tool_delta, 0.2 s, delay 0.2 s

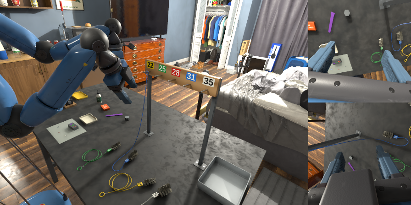R -82 268 575, 36 85 38, -20 47 -86, 66. L -175 286 830, 4 100 -2, 42 -3 -91, 94. Camera 617, 1 47 88, 100 -3 0

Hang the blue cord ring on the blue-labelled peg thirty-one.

R495432477513512418500 L500500500
